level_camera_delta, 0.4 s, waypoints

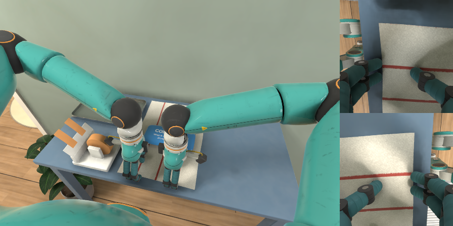R 13 522 272, -1 100 -2, -24 -2 -97, 41, tips 0 -29 145, 12 28 146, -12 28 147. L -101 522 295, 0 100 -2, 24 2 97, 40, tips 0 29 145, 12 -29 147, -12 -29 147. Base. Camera 539, 0 69 72, 100 0 0

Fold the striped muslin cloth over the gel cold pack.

R501503503499500500488t500506500i500492500m500492500 L500503504499500500487t500493500i500508500m500508500 B500500500
